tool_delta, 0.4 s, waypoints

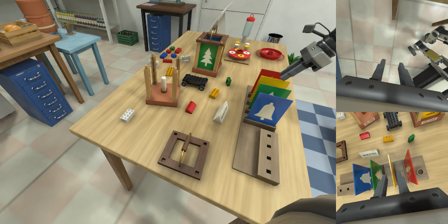R 446 306 507, -46 87 19, 44 4 90, 25. L -443 261 108, 0 100 1, 86 0 -51, 36. Base. Head -20 45. Camera 1263, 0 71 71, 100 0 0

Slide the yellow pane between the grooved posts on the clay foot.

R500499549501500501500 B500500500
